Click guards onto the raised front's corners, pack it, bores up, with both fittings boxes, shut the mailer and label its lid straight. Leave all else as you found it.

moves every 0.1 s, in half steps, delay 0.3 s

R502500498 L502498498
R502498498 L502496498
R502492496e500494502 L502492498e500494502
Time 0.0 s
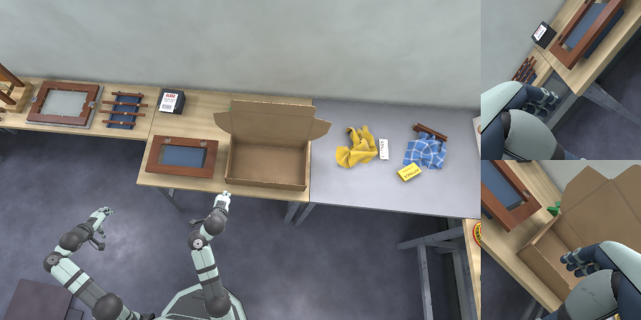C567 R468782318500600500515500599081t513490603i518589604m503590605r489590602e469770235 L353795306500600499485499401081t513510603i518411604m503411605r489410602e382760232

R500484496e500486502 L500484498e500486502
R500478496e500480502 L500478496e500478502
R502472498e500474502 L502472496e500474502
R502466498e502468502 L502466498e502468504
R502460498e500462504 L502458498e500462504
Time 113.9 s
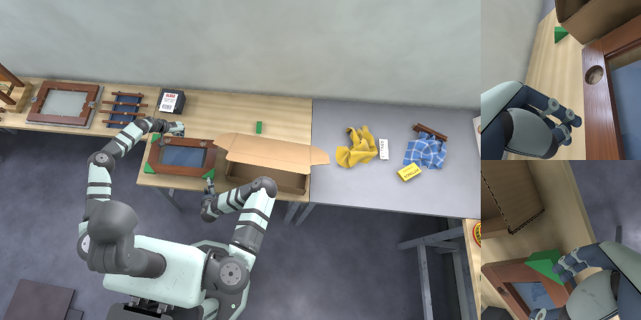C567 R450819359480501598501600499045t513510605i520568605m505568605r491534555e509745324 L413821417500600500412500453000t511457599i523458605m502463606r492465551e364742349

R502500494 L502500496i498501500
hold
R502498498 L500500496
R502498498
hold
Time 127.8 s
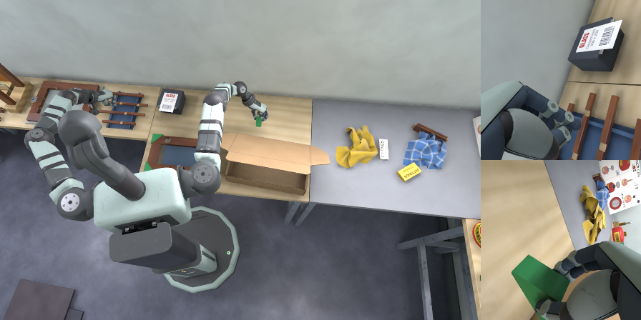C567 R509822442497594466600500492022t513520604i520555605m505555605r491535547e466737405 L332803452500600500438500422000t512458598i521459605m503462604r492465551e310731368

R500500496
hold
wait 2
R470474509493498514500
R443452520483496527500
R426456513479494535500
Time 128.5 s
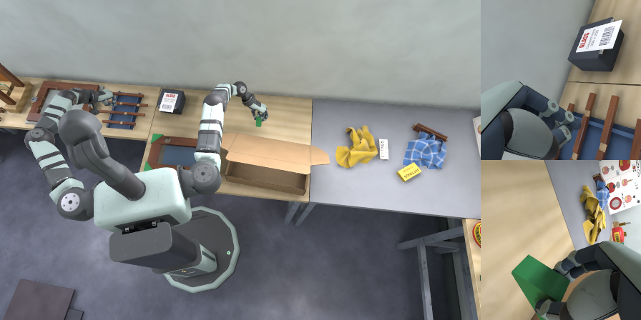C567 R509823442497594466600500492022t513520604i520555605m505555605r491535547e466738405 L332804452500600500438500422000t512458598i522459605m503462604r492465551e310731368

R420476495478494541500
R419492483480494543500
R419502477482492545500 Lm499500500
R421506471484492545500 Lt495505501
R429504471486494543500
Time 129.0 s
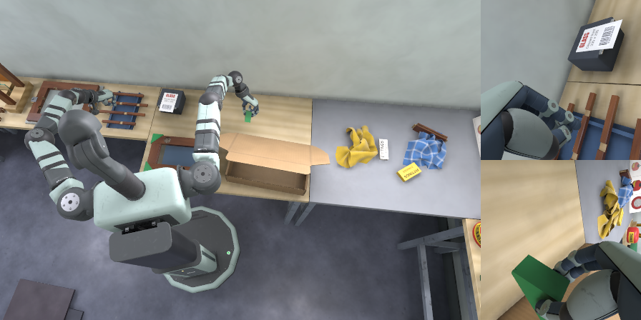C567 R491815443474583451596527494022t513520604i520555605m505555605r491535547e461735406 L331804452500600500438500422000t512458598i522459605m503462604r492465551e310731368

R455502480491496526500
R484500491496500510500 Lt495504501
Lm501500500
Li499501500
Rt501522493i499489497r500501500
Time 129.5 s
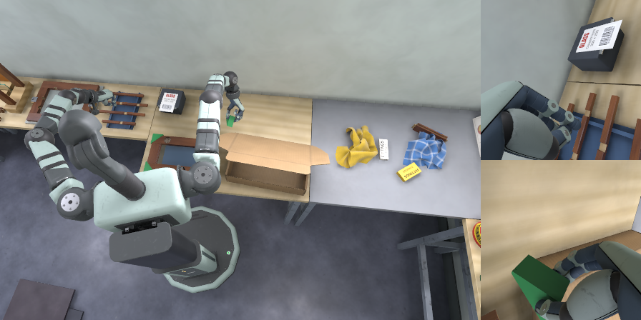C567 R474816438453565440583555494022t513520604i520555605m505555605r491535547e463733406 L332803452500600500438500422000t512458598i522459605m503462604r492465551e310731368

hold
R502500496
hold
hold
hold
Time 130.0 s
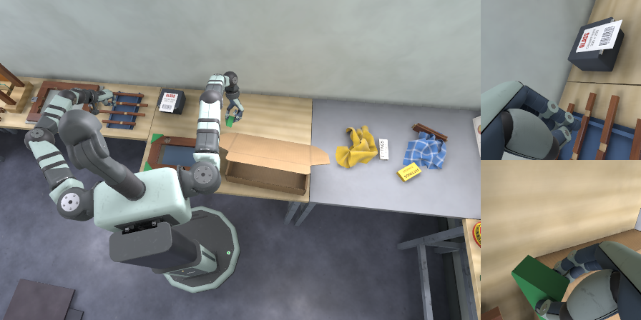C567 R473816438452564439583556494022t513520604i521555605m505555605r491536547e463733406 L332804452500600500438500422000t512459598i521460605m503462604r492465551e310731368

B499497502
B498487508
Lt495504501 B497473517
B496460525
Li501500500 B495451530
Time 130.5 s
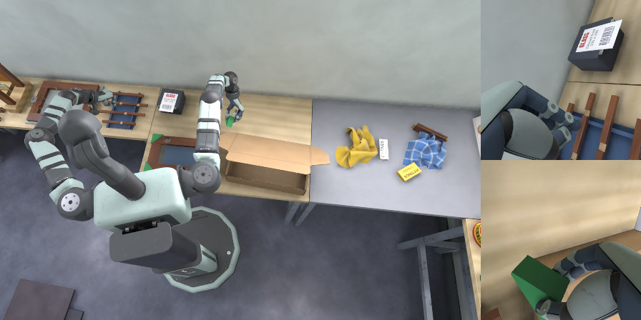C567 R474816438453564439583556495022t513520604i521555605m505555605r491536547e464733406 L331804451501600500438500421000t512459598i521460605m503462604r492465551e312731367

B494445533
B494444534
B494445534
B495452530
B496461525
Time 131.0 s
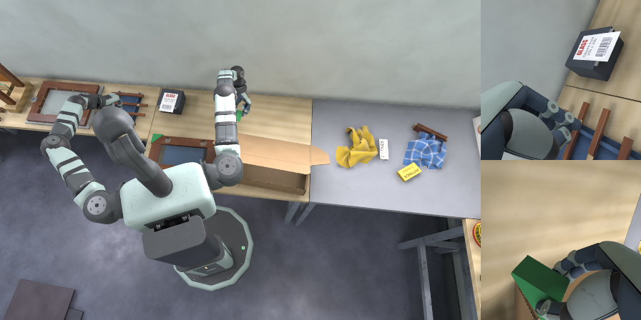C567 R485816447459564435583556503022t513520604i521555605m505555605r491536547e475733413 L342803446500600500446500416000t512459598i522460605m503462604r492465551e326731361

Li499500500 B497474517
B499488508
hold
hold
hold
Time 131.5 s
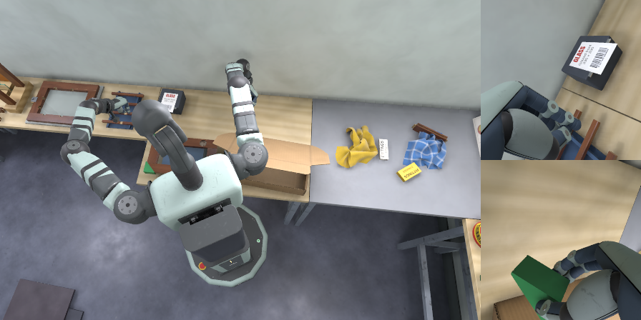C567 R492816456465563431582556510022t513520604i521555605m505555605r491536547e487733422 L351803441500600500454500411000t512459598i521460605m503462604r492465551e345731354

hold
R508500498
hold
hold
hold
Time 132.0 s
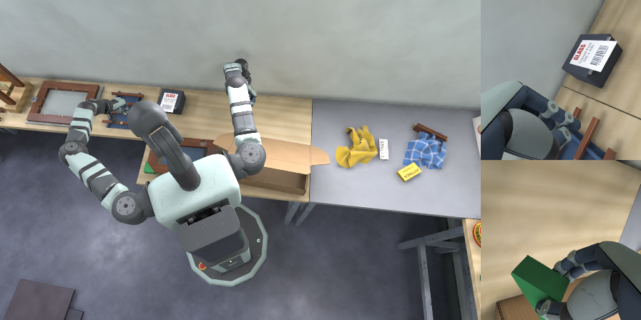C567 R491816455465564431582556510022t513520604i521555605m505555605r491536547e487733422 L349803441500600500454500411000t512459598i521459605m503462604r492465551e345731354

Li501500500
R500494496 L502498496
R498458492498500502500 L517502479498510502500
R496412488498498506500 L536506459496520502500
R491386484496498508500 L546508444496526502500
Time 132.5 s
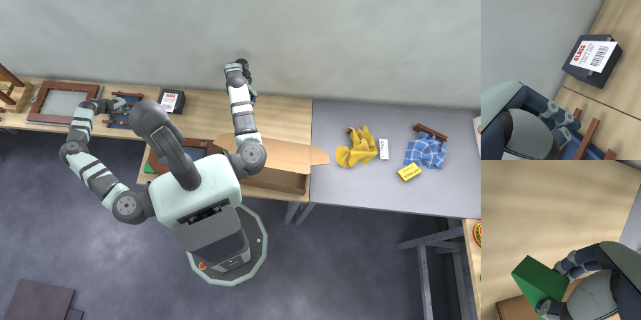C567 R491816455465564431582556510022t513520604i521555605m505555605r491536547e487733422 L349804441500600500454500411000t512459598i522459605m503462604r492465551e345731354

R489382482494498508500 L548510442496528502500
R485382481494498510500 L548512442494530502500i499500500
R483388479492498512500 L546512446494530502500
R477394471489496518500 L548512446496528500500
R468400461487494527500t503522493i498488497m500490497 L548510446498528500500e489502486
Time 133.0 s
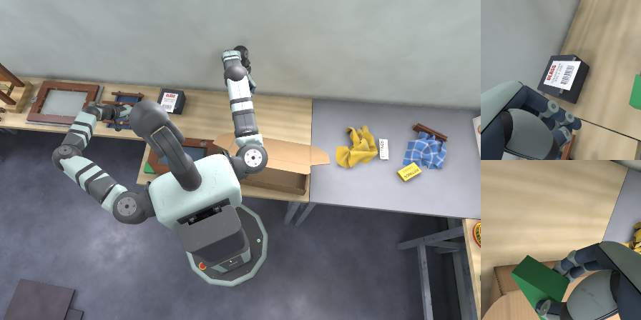C567 R488787452462559429578562510022t513520604i521555605m505555605r491536547e487711417 L361806428497600496435495424000t512459598i522459605m503462604r492465551e341728349

R456420450485492535500 L548510444498530500500e494504490
R444444440484492545500 L548510444498530500500e494502492
R440478440484494549500 L546510446498528500500
R438504446486494553500 L548510448498528500500
R440538454490494552500 L548512446498530500500
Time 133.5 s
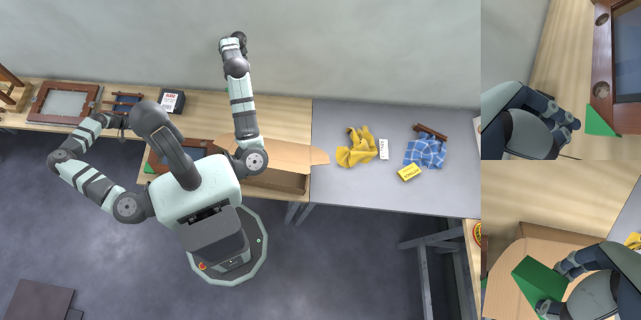C567 R478764440453538420557582505022t513520604i520555606m505555605r491536547e492694410 L373809413496600495417494445000t512459598i521459605m503462604r492465551e338727345

R446564462494498550500 L548512446500530498500
R457588472498500542500 L546512444500530498500
R469606481501502530500 L546510446500530498500
R479618487501502522500 L546512444500530496500
R486620493501502516500 L546512444502530496500e502510504
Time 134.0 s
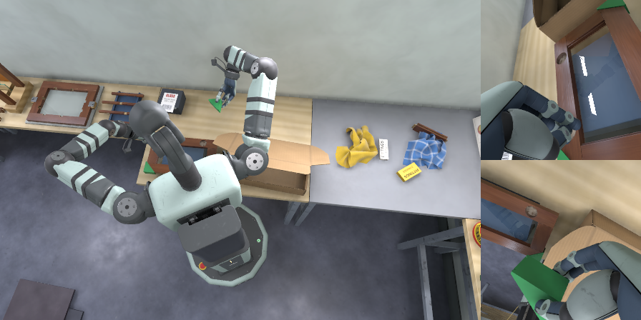C567 R463774429448507415516599499022t513520604i520555606m505555605r491536547e515706415 L386813399495600496405494470000t512459598i521459605m503462604r492465551e337727343

R490622494502502510500 L546512444502528496500e504512506
R494622494502502508500 L546512444502528496500e504512508
R496620494502502508500 L546510444502530496500
R498616494502502506500 L544510446502530494500
R498578496 L529506463502520496500
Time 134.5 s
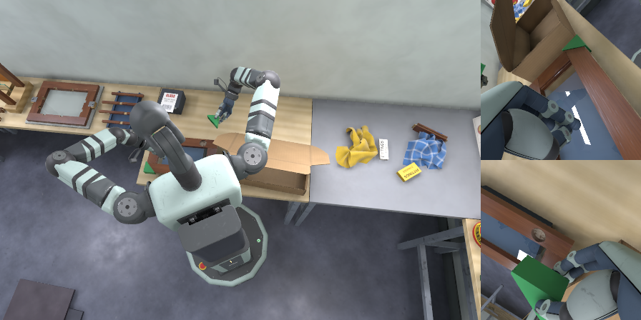C567 R459802427447500415502600499022t513520604i520555606m505555605r491536547e516726420 L397816386497600498400497494000t512459598i521459605m503462604r492465551e338728344

R500532496 L511504484
hold
hold
L500498498
hold
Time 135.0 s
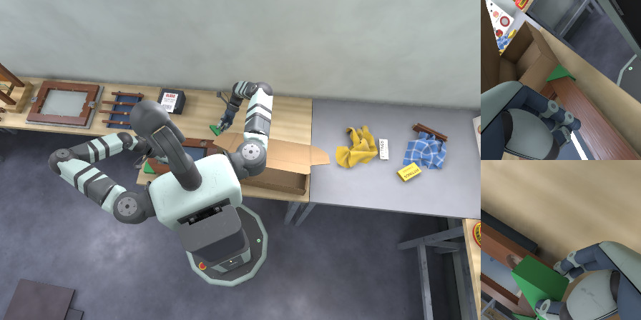C567 R458823427447498415498600499022t513520604i520555606m505555605r491536547e510744421 L405818377500600500401500512000t512459598i521459605m503462604r492465551e339729346

hold
R500498500
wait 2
R504512498500500502500 L506516498
R508526498 L512534498
R510534496 L516542497
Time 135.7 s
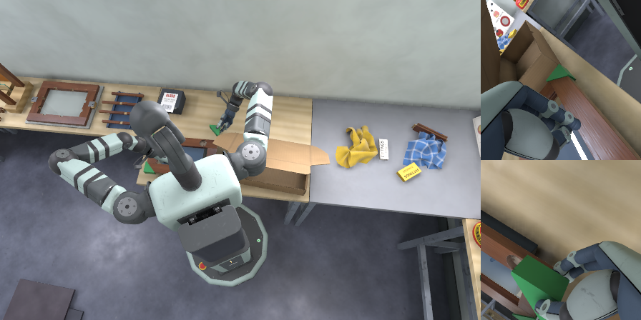C567 R458823427446499416498600500022t513520604i520555606m505555605r491536547e510744421 L405817377500600499401500511000t512459598i521459605m503462604r492465551e339729346

R510534496 L514540497
R508534496 L514540495502500500500t495504501
R508530496 L514538495
R506518496 L508522498i501500500
L502506498
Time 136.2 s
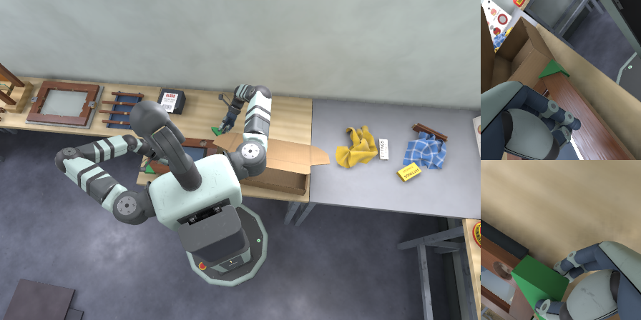C567 R460829427446498416497600499022t513520604i520555606m505555605r491536547e509749421 L408826377500600499401500511000t512459598i521459605m503462604r492465551e341734350

hold
hold
Li499500500
hold
Lt494504502
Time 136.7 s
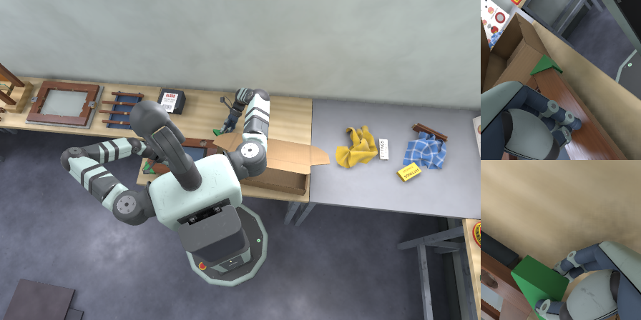C567 R461834426446498416497600499022t513520604i520555606m505555605r491536547e508753420 L410831377500600500401500511000t512459597i522459605m503463604r492465551e342738351

L498500498
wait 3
L502502498
L502508498
L500512498
L498516500
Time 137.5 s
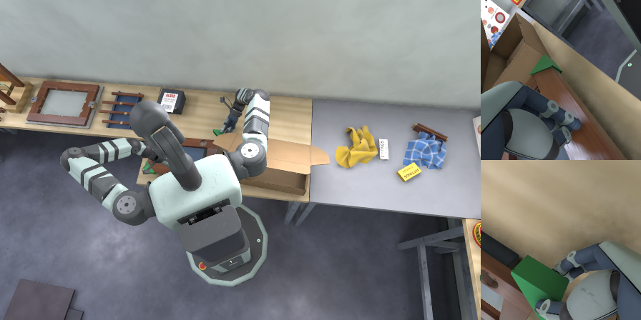C567 R461834426446498416497600499022t513520604i520555606m505555605r491536547e508753420 L409831377500600500401500511000t512459598i522459605m503462604r492465551e342738351

L496518500
L496518500500500502500
Li501498501
L494520500
hold
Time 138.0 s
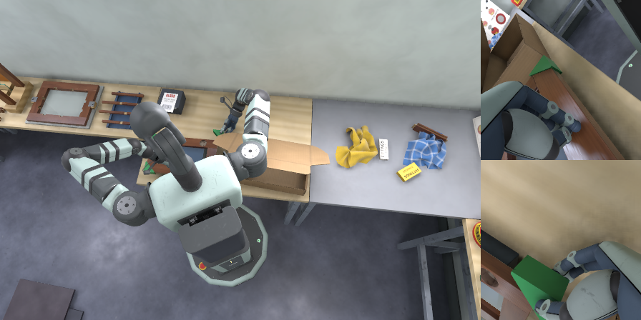C567 R461834426446498416497600500022t513520604i520555606m505555605r491536547e507753420 L410832377501600500401501512000t512459598i521461604m503462604r492465551e343738352

hold
Li502497501
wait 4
R498502498502500498500i498487495m499489495 Li502496501m499499500
R498508498504500498500
R498508496504498498500 Lt495504501
R498506494
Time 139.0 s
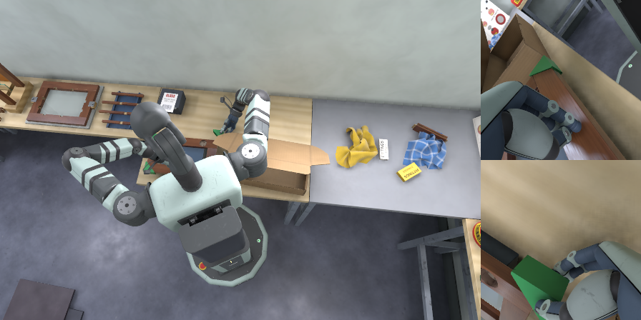C567 R461834426446498416497600500022t513520604i520555606m505555605r491536547e507753420 L410832377501600500401501512000t512459598i521462604m503462604r492465551e343738352

R496504490
R496502488
R498500488 Lm501500500
R498498488
R498498488 Li501497502
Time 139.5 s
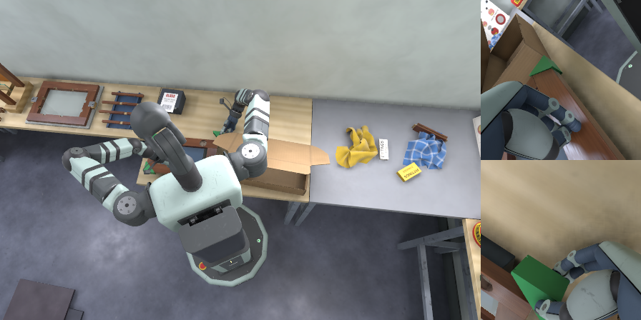C567 R460836425447501415499600502022t513520604i520555605m505555605r491536547e507753420 L410832377501600500401501512000t512459598i521462604m503462604r492465551e343738352

R496498488
R496500488 L492518500
R495498486
R495498486
R496498488 L494520498
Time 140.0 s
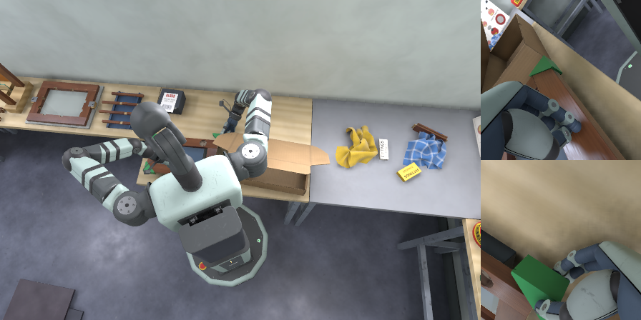C567 R460836422447501415499600502022t513520604i520555605m505555605r491536547e509752420 L410832377501600499401501512000t512459598i521462604m503462604r492465551e343738352

R496498488
R496498488
R494498488 Li502496501
R492498488
R490498490
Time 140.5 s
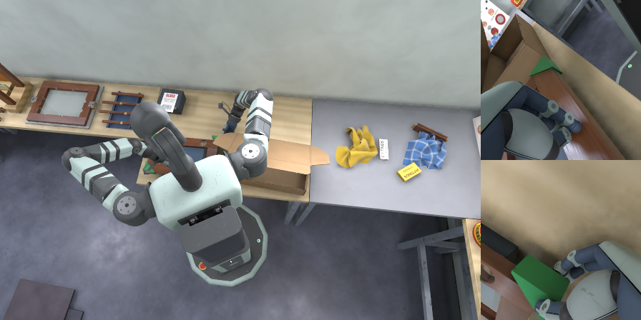C567 R459836419447501415499600502022t514520604i520555605m505555605r491536547e511751420 L410832377501600500401501512000t512459598i521462604m503462604r492465551e343738352

R490498492
R490498490 Li502496502
R490496492
hold
R496498498t501522493m500490496
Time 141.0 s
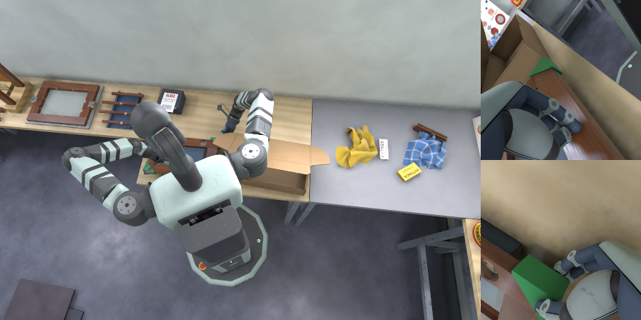C567 R458836416447501415499600502022t514520604i520555605m505555605r491536547e511751420 L410832377501600500401501512000t512459598i521462604m503462604r492465551e343738352

hold
hold
hold
hold
R496498498
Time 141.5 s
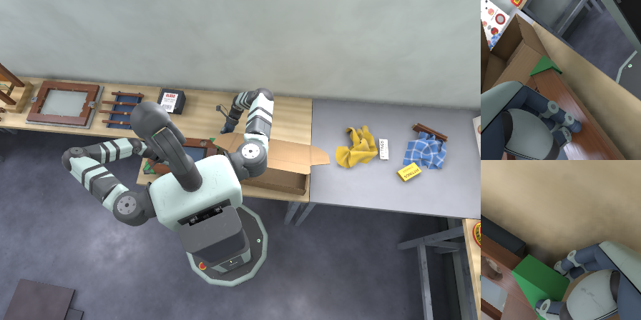C567 R457836416447501415499600502022t513520604i520555605m505555605r491536547e511751420 L410832377501600500401501512000t512459598i521462604m503462604r492465551e343738352

hold
Li503495501
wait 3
R494498496
R490498492 L494520498
R488498490 Lt495504501
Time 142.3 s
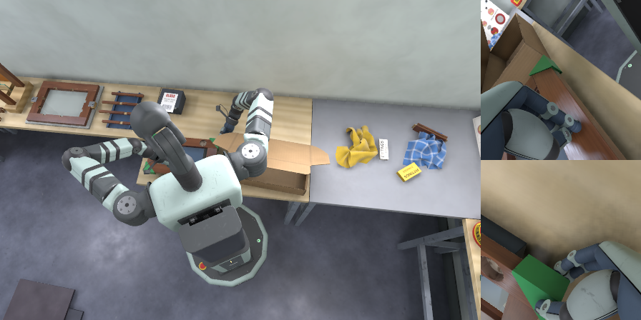C567 R456836416447501415499600502022t513520604i520555605m505555605r491536547e511751420 L410832377501600500401501512000t512460598i521462604m504462604r492465551e343738352

R488498490
R486498489500500500500
R485498487 Li504494502
R483498487
hold
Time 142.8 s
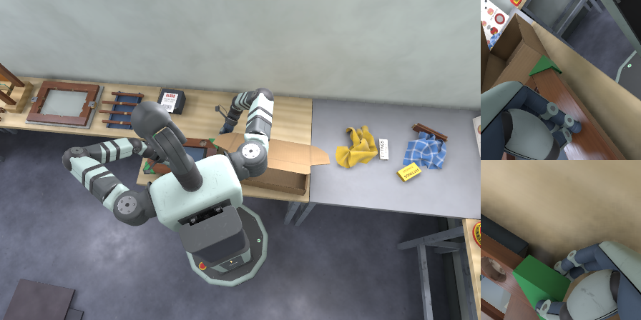C567 R455836415447501415499600502022t513520604i520555605m505555605r491536547e511751420 L410832377500600499401500512000t512460598i521463604m504463603r492465551e343738352

R483498485
hold
R483496485i498489497
hold
R481496485
hold
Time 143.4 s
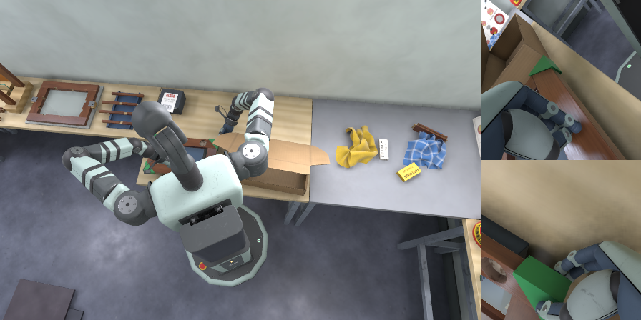C567 R455836415447501416500600502022t512520604i520555605m505555604r491536547e511751420 L410832377500600499401500512000t512460598i521463604m504463604r492465551e343738352

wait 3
R490498490t502514496i500493498m500494498
R498500496t500502500i500499500m500499500
R498500496t500499500i500501500m500501500
Li504494502
Rt500499500i500501500
R500500502m500501500
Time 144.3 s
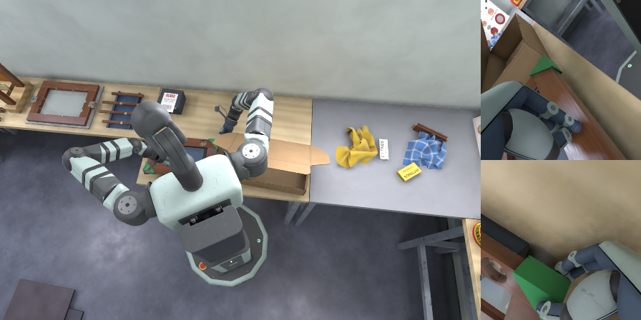C567 R455836415447501415499600502025t512519604i519556605m504556605r491536547e511751420 L410832377501600500401501512000t512460598i521462604m504463604r492465551e343738352

R507498516t500496500i500504500m500504500
R515498531t500494500i500509500m500509500r500499503 L494518496
R520494539t501493500i500510500m500509500r500498505 L494500496
R517486537i500506500m501508500r500498506 L494480496
R513464528t501498500i501502500m501507501 L498460496
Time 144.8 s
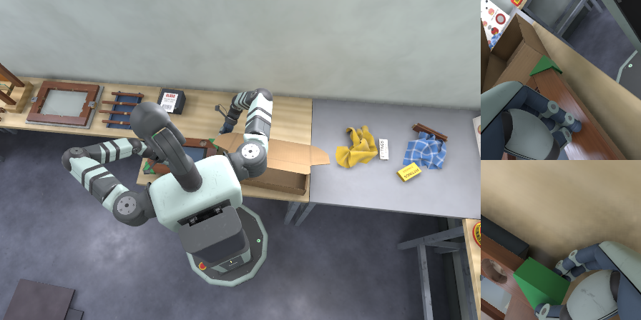C567 R456836417447501415499600502030t512516604i519560605m504559605r491536547e510751420 L410832377501600500401501512000t512460598i521462604m504463604r492465551e343738352

R509442514r500500503 L502448496i499500500
R508428506m500500501r500500502 L502446494t494515503i499499500m500497501r500501505
R506428502m500499500 L502452496t494513503i498500500
R502454500 L500470498
R498484500 Lt495509502i499501500
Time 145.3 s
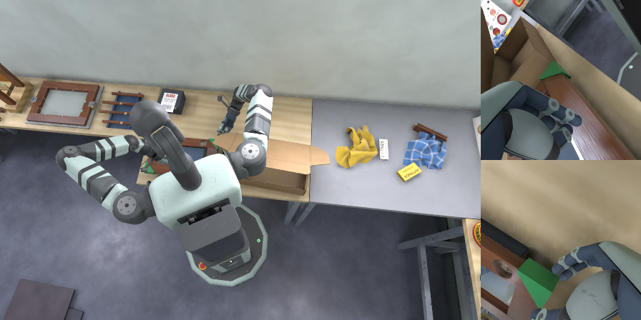C567 R459827425447501415499600502045t513511604i520567605m505569606r491534554e511746421 L409823377500600500401500512000t512460598i524457606m504463604r492465551e341733350

Lt499504501
Lt502501502i499501500
Lt503504501i498501499m501499500
Lt503495499i497505498m500502498r500500499
R502500496 L502500496t503486496i497508497m500506496r500500497
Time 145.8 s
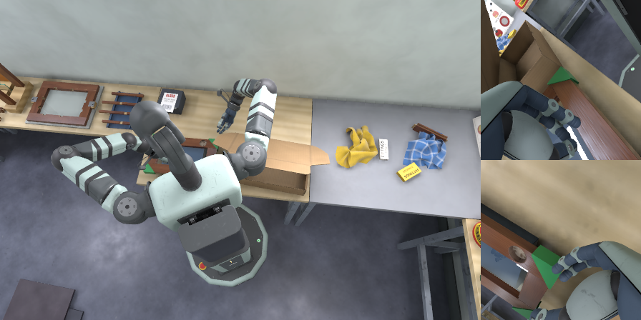C567 R459819426447501415499600502044t513511604i520567605m505568605r491534555e514739421 L409818377500600500401500512003t507474601i522457606m504460605r492466556e341728349

R504500496 Lt503480494i497510496m500508495
Lr500500498
Lt501495499i499502499m500503499r500500498
Lt500504502i500497501m499500501r500500498
Lt500506502i500496501m499499501r500500498
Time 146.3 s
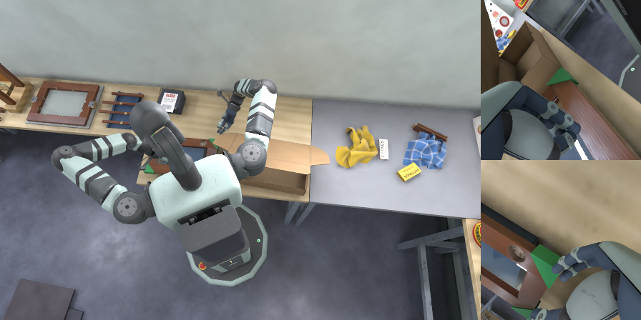C567 R460819425447501415499600502044t513511604i520567605m505568605r491534555e514739421 L409818377500600500401500512000t511466600i520464603m505462603r492466553e341729349

R498484498508492504500t500504500i500497500m500496500 L496498498502498494500r500500498
R496458498522480511500t500506500m500497499 L488492500505494486500r500499499
R494436498533470515500t500501500i500499500m500499500 L480490503507492478500t501493498i499503499m500503498
R494430496535468515500t500502500i500499500m500499500 L478488501507490476500t502485495i497507497m500507496
R494430496537466517500t500499500 L478488501505490476500t502483494i497508497m500508496r500499499e470526449
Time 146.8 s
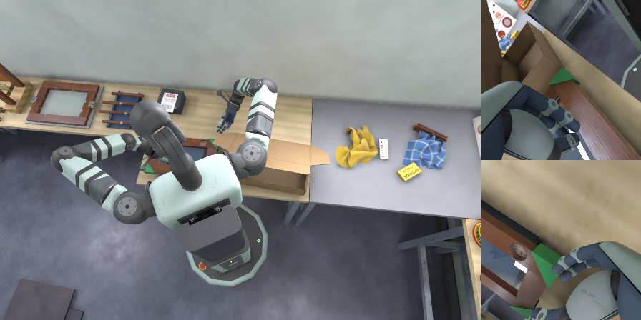C567 R460816425451504413497600506041t513513604i520566605m505566605r491534555e514737421 L409818377503600501401503511000t512471602i520460604m504461604r492466550e340729348

R496432498537466517500t500501500 L478488505507490478500t502489496i498506498m500505497r500499498e474526451
R496432500535466517500t500500501 L478490505507488478500t501499500i500502499m501500500e480522453
R496434498535466517500t500500501 L480490505507488478500t500506501i501499500m501497501r500499498e484518459
R496432496535468517500t500499500 L482490503507488478500i501498501r500500499
R498430496535468517500t500500499 L480488503507486478500r500501501
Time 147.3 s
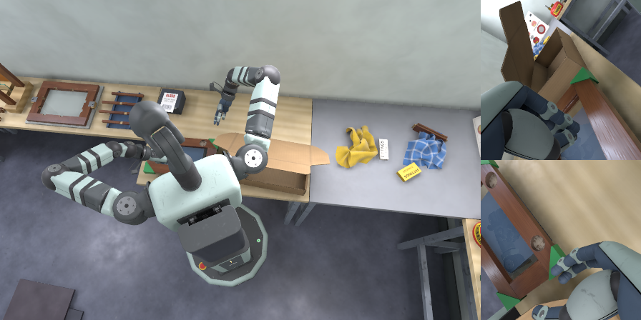C567 R460799425476529407475591534037t513515604i520564605m505565605r491534555e515717419 L404814379524597509403524502000t512466601i519462604m503463603r492464549e332734334

R498432496537466517500 L480488503507484478500r500501502
R498432494537466517500 L480488503509484480500t501493498i499503499m500504498r500501503
R498432494535468515500 L480490503509486480500t502485495i498507497m499507496r500500501
R498432496535468517500e518458461 L480490503507484480500t502483494i497508496m499508495r500499499
R494426494532474511500e514460459 L482490503507484482500t501493498i499503498m501503498r500499498
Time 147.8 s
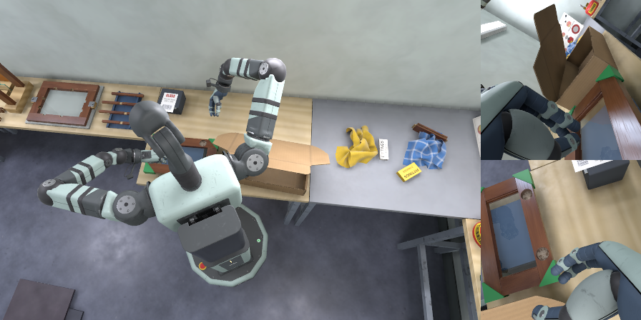C567 R459780425499559419447568550037t513514604i520564605m505565605r491534555e519696408 L399811380543588521411545491000t512470602i520461605m505461604r492465549e328739320

R488414492526486501500 L484488505509484482500t500504501i500499500m501498501r500499498
R488428490516496495500 L488490502507486486500t500506502i501499501m500497502
R492464494 Lr500500501
Lr500501502
R504502502500500500500 L502500502t501494498i498504498m500503498r500501502
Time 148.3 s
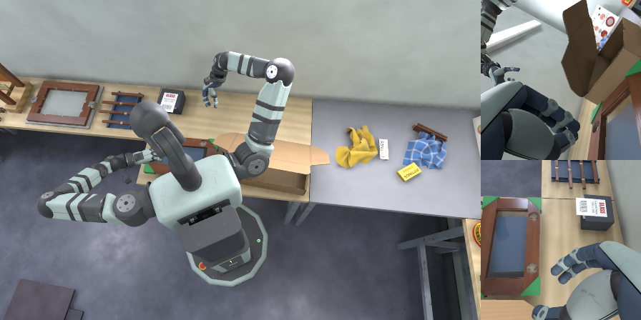C567 R458762424508578438433551554037t513514604i520564605m505565605r491534555e522686399 L394808382552579533421559483000t513467602i520460604m505461604r492464548e328743312

Lt502485494i497508496m499507495
Lt502483493i497508496m499508495r500500499
Lt501492498i499504498m501503498r500499498
Lt500503501i500499500m501498501
Lt500506502i501499501m500497502r500499498 B497499495
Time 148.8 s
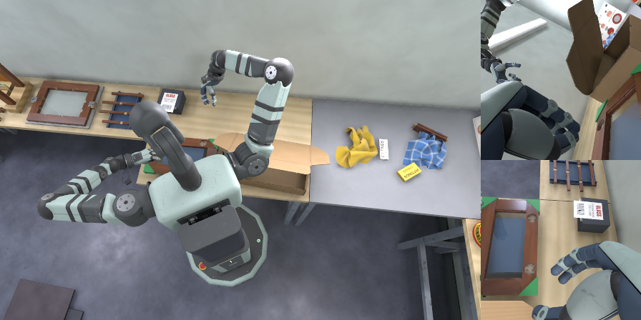C567 R457760424509578439433551555037t513514604i520564605m505565605r491534555e522683396 L394808382553578534422561482000t512466601i519462604m504463602r492465549e328744311

Lt500505501r500500501 B493498486
Lr500501502 B488497475
Lt500493497i499504498m500503498r500501503 B483496465
Lt501484494i497508496m499507495r500501501 B478495457
Lt502483493i497508496m499508495r500500499 B473494448
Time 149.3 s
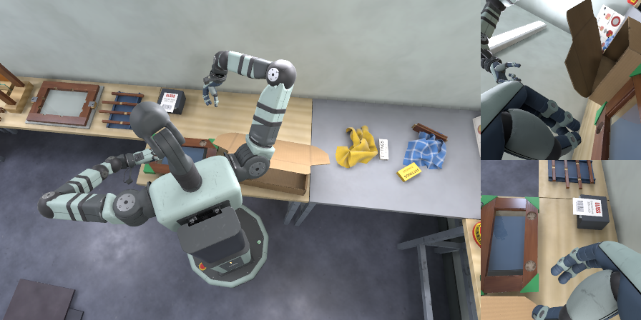C567 R463760422507578438436551557037t513514604i520564605m505565605r491534555e527683391 L398808383554578532422561485000t513471603i520460605m505460604r492464549e330744314

Lt501492498i498504498m500503498r500499498 B470494440
Lt500503501i500499500m500498501 B467494434
Lt500505502i501499501m500497502r500499498 B464493429
Lt500504501r500501500 B461492424
Lr500501502 B460492422
